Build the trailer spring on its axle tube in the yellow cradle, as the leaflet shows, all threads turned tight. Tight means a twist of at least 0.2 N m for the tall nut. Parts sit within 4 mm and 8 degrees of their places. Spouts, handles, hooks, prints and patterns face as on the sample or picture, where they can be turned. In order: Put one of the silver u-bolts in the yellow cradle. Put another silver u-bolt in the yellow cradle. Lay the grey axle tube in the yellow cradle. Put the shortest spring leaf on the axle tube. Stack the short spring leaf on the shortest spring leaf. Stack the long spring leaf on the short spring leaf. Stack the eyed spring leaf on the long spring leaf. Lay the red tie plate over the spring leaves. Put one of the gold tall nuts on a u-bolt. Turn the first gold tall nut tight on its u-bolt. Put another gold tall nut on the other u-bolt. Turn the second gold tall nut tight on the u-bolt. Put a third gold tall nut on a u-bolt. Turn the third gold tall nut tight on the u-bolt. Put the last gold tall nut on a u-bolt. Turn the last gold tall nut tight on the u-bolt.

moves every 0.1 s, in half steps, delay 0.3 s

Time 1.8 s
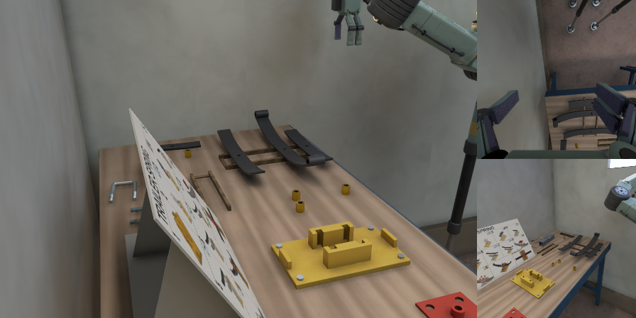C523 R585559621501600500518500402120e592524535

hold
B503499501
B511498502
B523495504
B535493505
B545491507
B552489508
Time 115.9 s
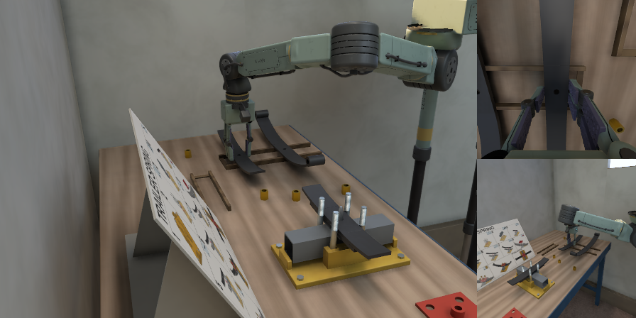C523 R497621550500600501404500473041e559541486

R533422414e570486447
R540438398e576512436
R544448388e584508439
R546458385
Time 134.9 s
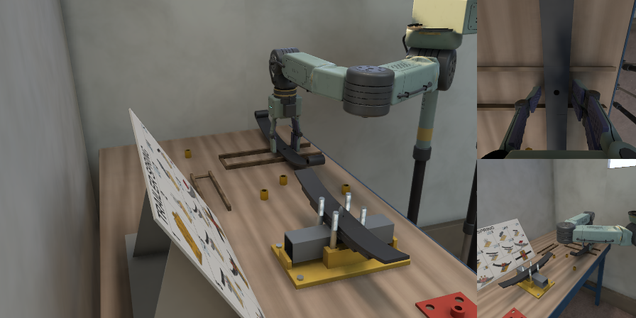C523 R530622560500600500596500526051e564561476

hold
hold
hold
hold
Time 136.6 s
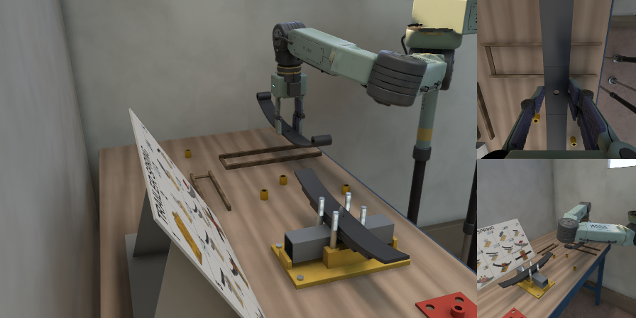C523 R531604548500600501597500526041e575553468

R511468401e582482475
R511472396e587468482
R511474396e583466489
R512476397e571490490
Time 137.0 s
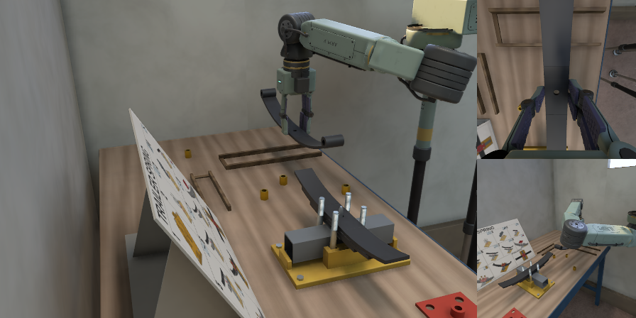C523 R534596524500600501597500526041e594550460

R512478399e567484495
R510482398e562470502
R511484396e553480502
R512486399e541500500
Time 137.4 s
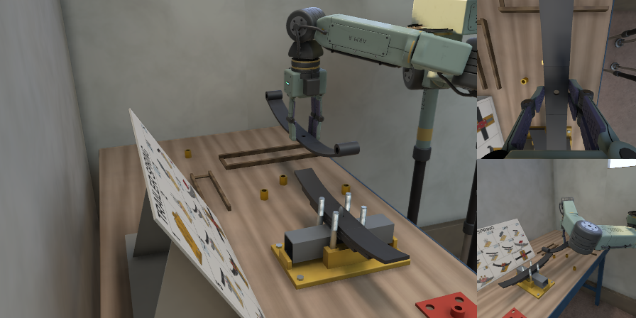C523 R536592502500600502597500526041e612547456

R510488398e533506499
R510490398e529506499
R511492396e526488504
R511494396e523474507
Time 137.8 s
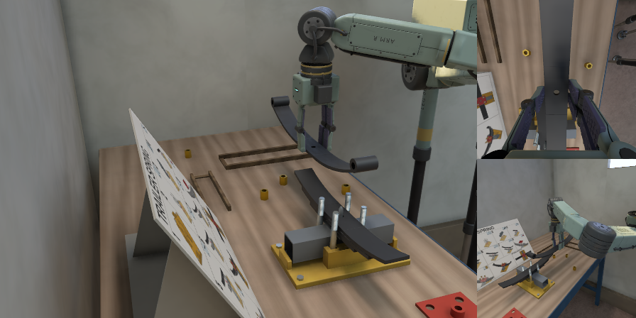C523 R538590479500600502597500526041e624545456

R510496398e513482505
R511498401e506498500
R510502409e499506497
R507504421e496506498
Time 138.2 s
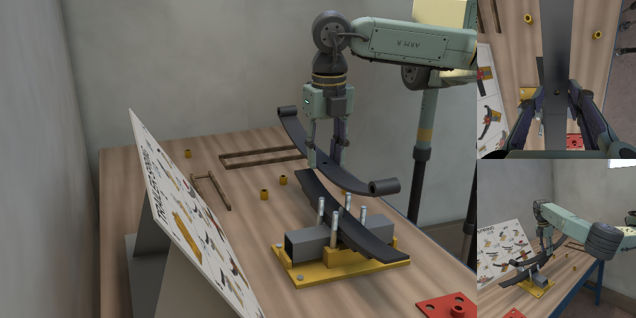C523 R540590459500600502597499526041e630544457

R505504435
R503502451496498500500
R500500468
R500498485
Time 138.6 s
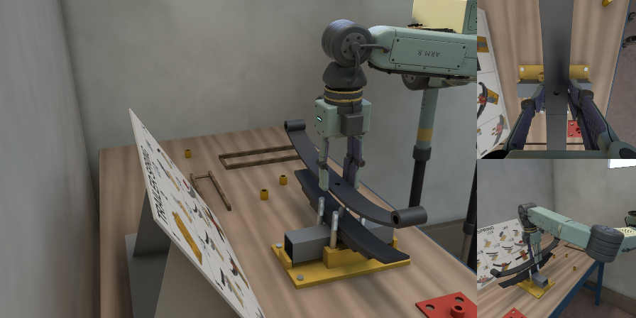C523 R543593438500600502596499526041e631546456

R500494494
R501492498
hold
hold
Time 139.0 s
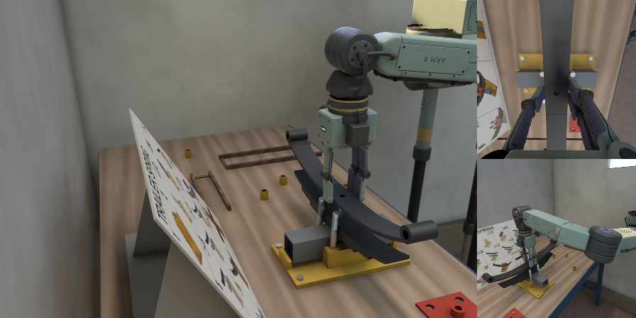C523 R543595431500600501596500527041e630547456

hold
hold
R501490503
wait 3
R502492501
R503494503
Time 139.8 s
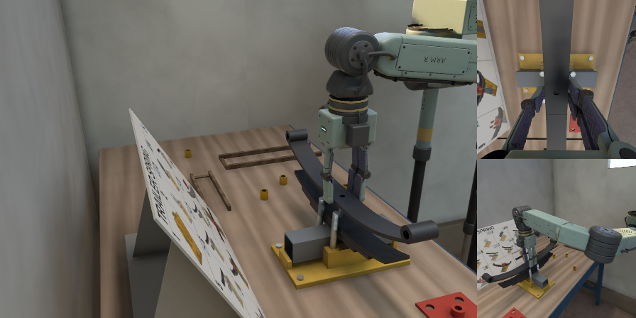C523 R543595431500600500596500527041e630547456

R503498503500502500500
R501500503
R502502501
R502502501
R500500500
R497500501
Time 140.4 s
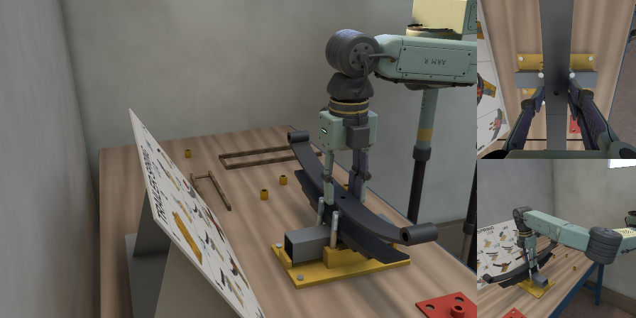C523 R544596431500600500596500526041e630548456

R499500502
R499500502
R499500502
R499502502
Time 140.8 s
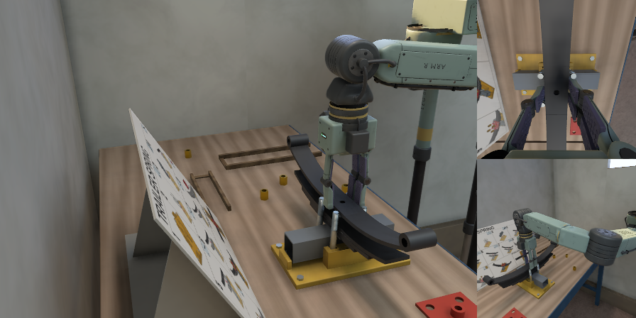C523 R543598431500600501596500526041e630549456

R502502501
R502502501
R500500500
R499500502
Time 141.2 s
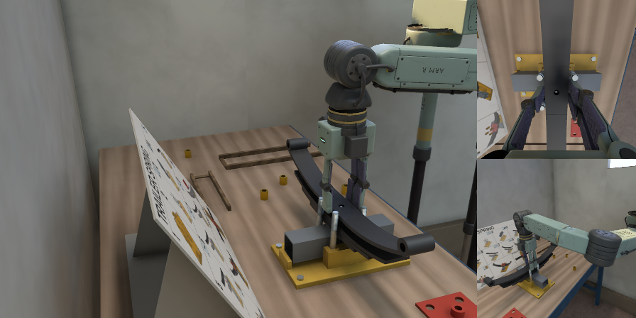C523 R543600431500600500596500526041e630550456

R501500503
R502502501
hold
hold
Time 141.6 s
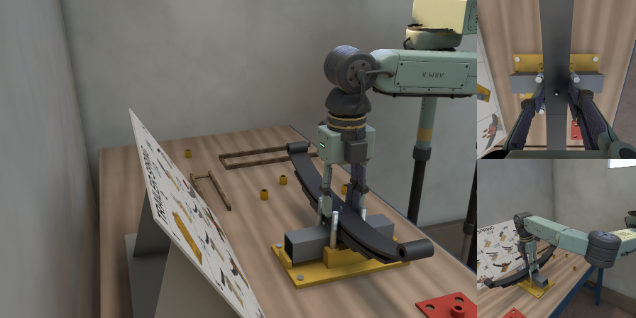C523 R543602431500600500596500526041e630551455

R499494502
hold
hold
R500492500
hold
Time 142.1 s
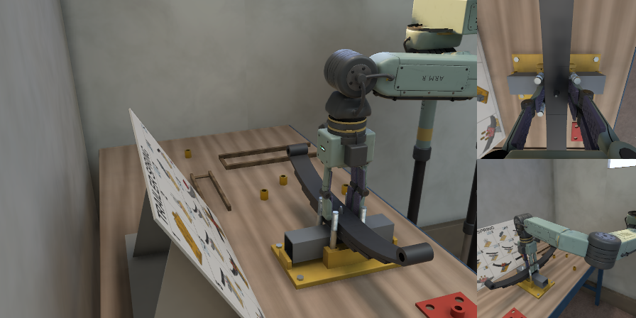C523 R543604431500600501597500526041e630551455

hold
hold
R502492501500500500500
hold
hold
hold
R500498500500500500513
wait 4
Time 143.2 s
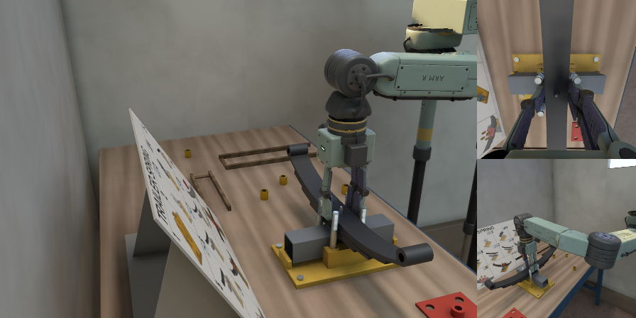C523 R543603431500600501597500526044e630551455

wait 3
R500498500
R500494500498500499500
hold
hold
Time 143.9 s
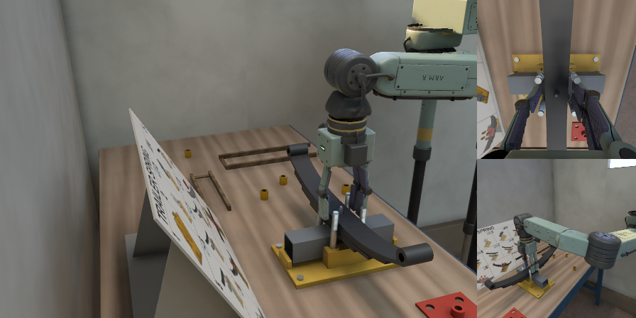C523 R543603431500600501597500526054e630551455

hold
R500488500
R500472500
R500452500
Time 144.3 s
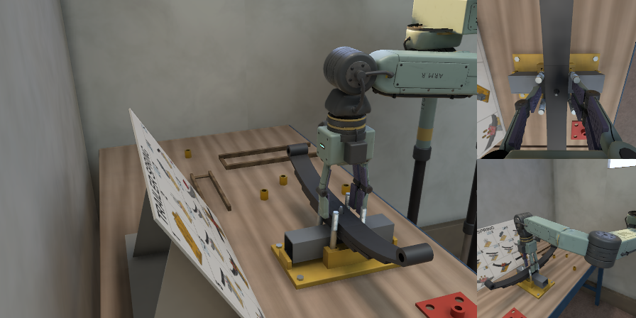C523 R543602431500600500597500526054e630551455

R500442500
R502454501
R500474500
hold
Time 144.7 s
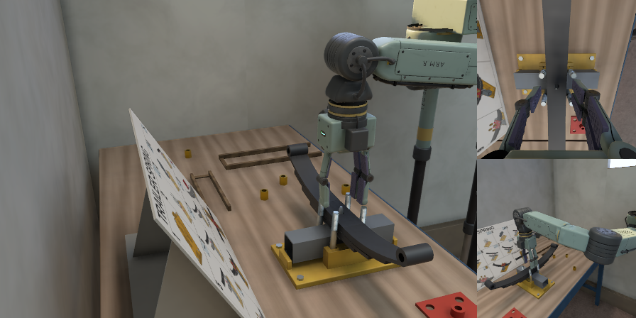C523 R543595431500600500597500526054e630548456

R500498500
hold
hold
hold
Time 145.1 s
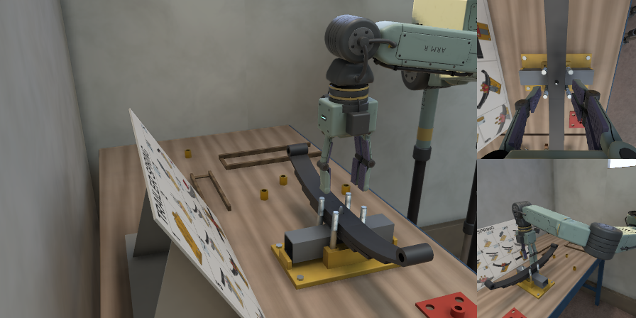C523 R543590431500600500597500526054e629545457

R500502500
R500504500
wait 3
B500500504
B500500517
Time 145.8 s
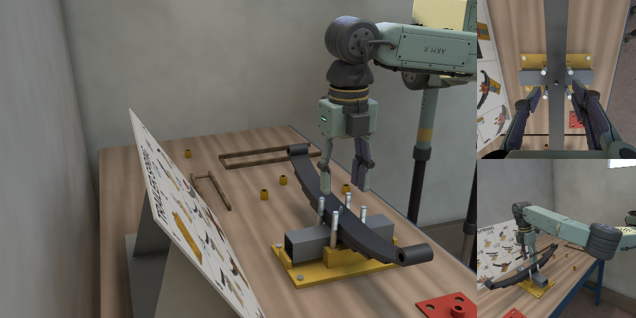C523 R543590431500600500597500526054e629545456

B500500534
B500500549
B500500559
B500500562
B500500558
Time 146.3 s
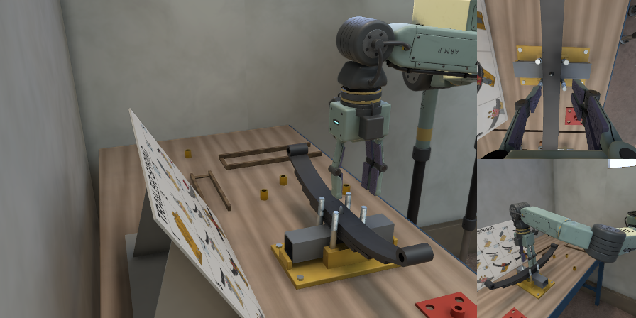C523 R550590425500600500595500531054e634545454

B500500550
B500500535
B500500517
hold
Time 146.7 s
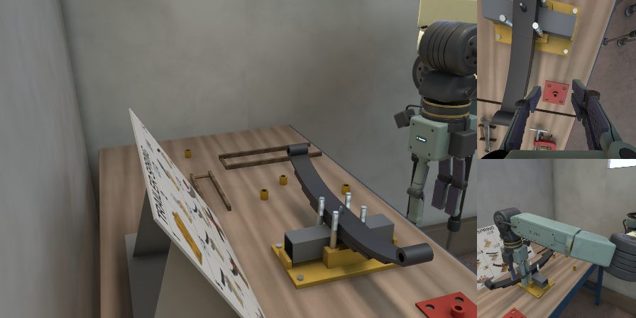C523 R576590404500600500588500547054e654545448

hold
hold
hold
R495504493500504500500
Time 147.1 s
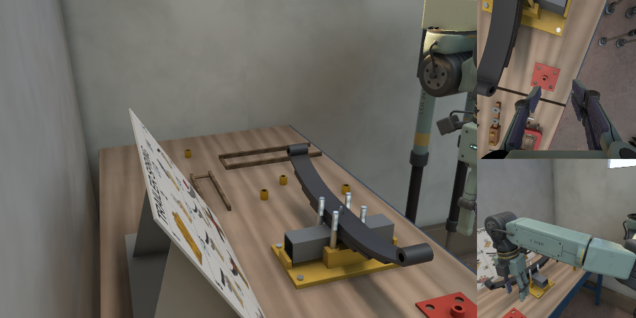C523 R587590398500600500585500553054e661545447

R488512483500508500540
R483534476500514500540
R480558471500520500540
R483576470500524500540
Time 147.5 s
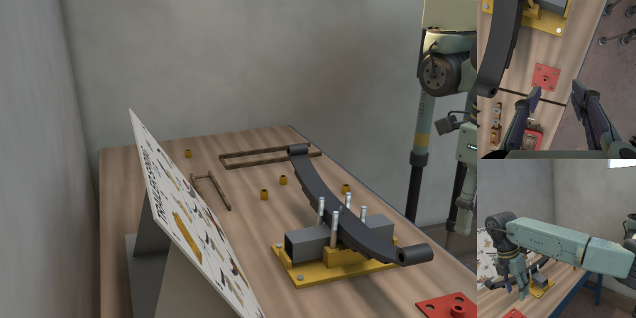C523 R586591397500600500585500552054e661545447

R483580476499526502537
R488568483497522500500
R493552489497516500500
R497530495500508500500
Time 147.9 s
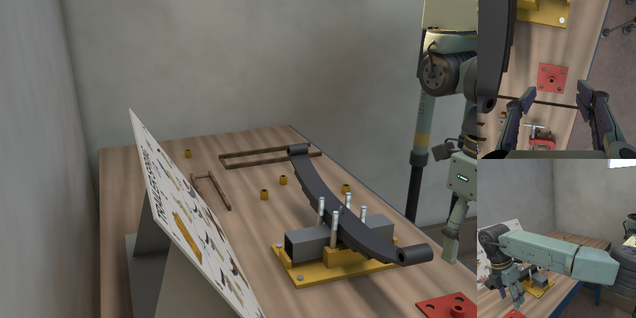C523 R582602392500600501592499540075e656551444

R500514497500504500500
R498504499
hold
hold
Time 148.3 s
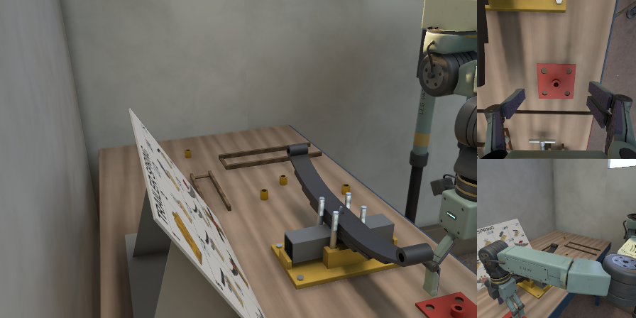C523 R581614389500600500596500528104e654557442

R500510500
R500522500
R500538500
R502548501
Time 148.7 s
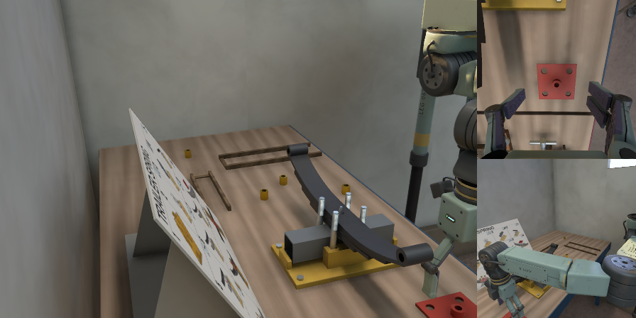C523 R581614389500600500596500527104e654557442

R502546501
R500536500
R500522500
R500510500
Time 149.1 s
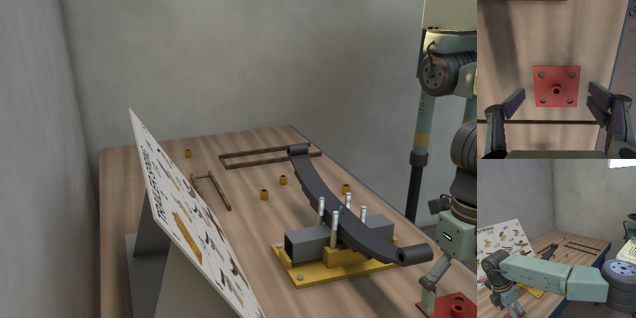C523 R581623389500600500596500528104e654561442

R500504500
hold
hold
hold
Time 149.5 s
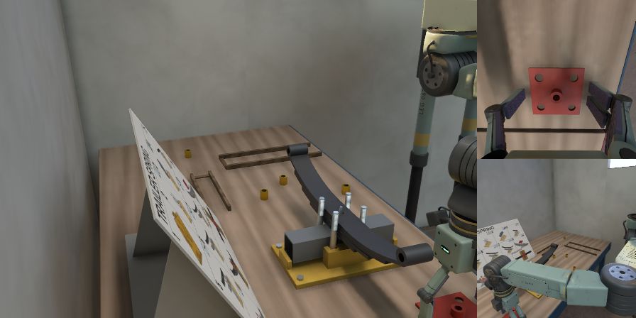C523 R581627389500600500596500528104e654564442

R500498500500500500472
hold
R500500500
hold
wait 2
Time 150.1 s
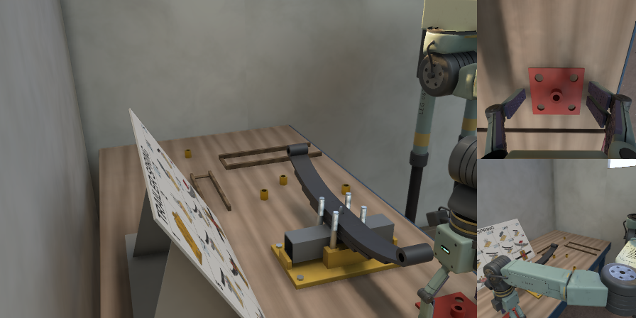C523 R581627389500600500596500528101e654564442

hold
hold
hold
hold
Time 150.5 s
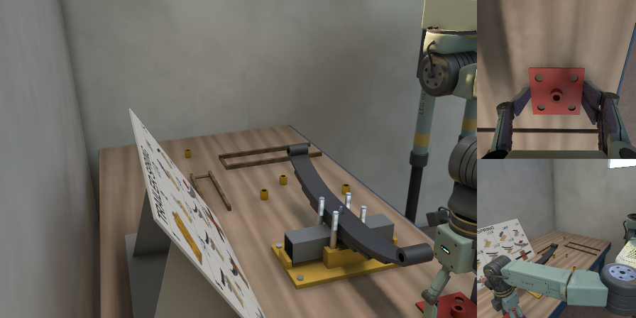C523 R581627389500600500596500528087e654564442

hold
hold
R500488500
R500470500
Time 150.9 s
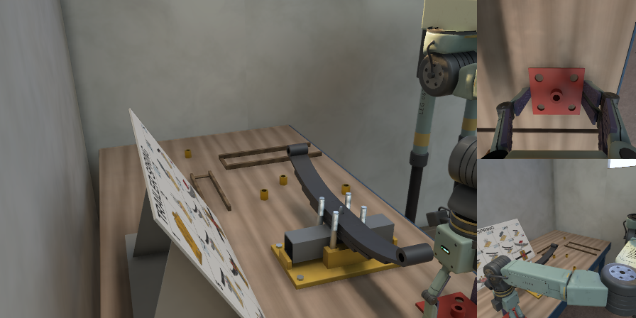C523 R581627389500600500596500528087e654564442

R500440500
R500418500
R499394502
R496384505
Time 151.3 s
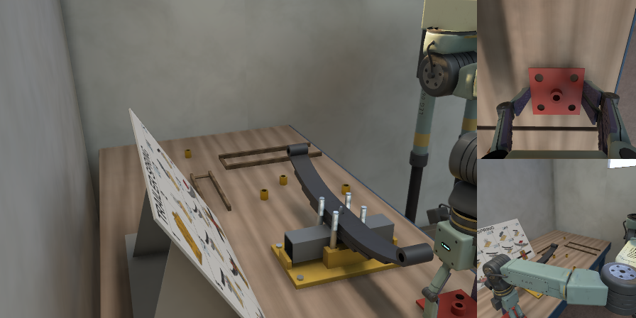C523 R581625389500600500596500528087e654562442

R487382515
R474386528
R457410550
R441438568
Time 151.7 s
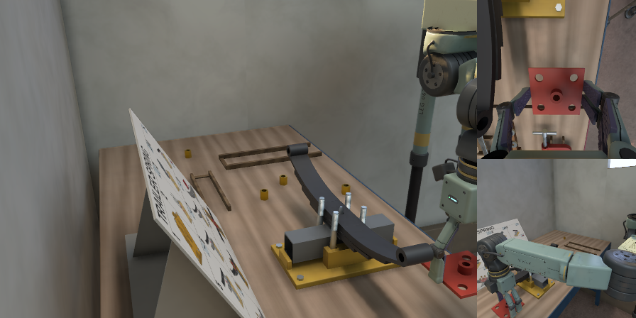C523 R580604389500600500596500528087e653552443

R428472581
R426502584500500500500
R426524584
R428536581
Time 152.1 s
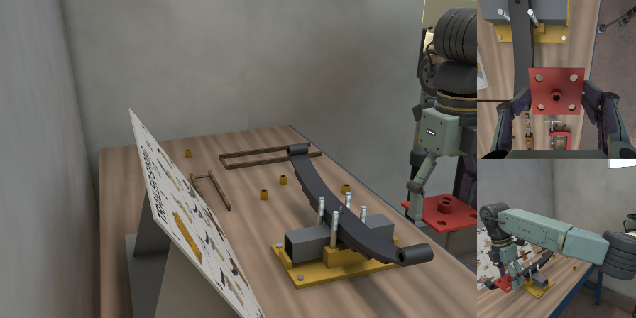C523 R571584400500600500596500528087e648541444

R432540576
R440540570
R457530553
R467520540
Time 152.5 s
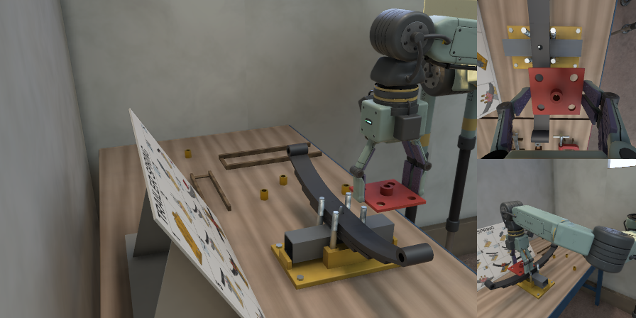C523 R556588418500600499596500528087e641541443

R479508522
R491502511
R497498503
hold
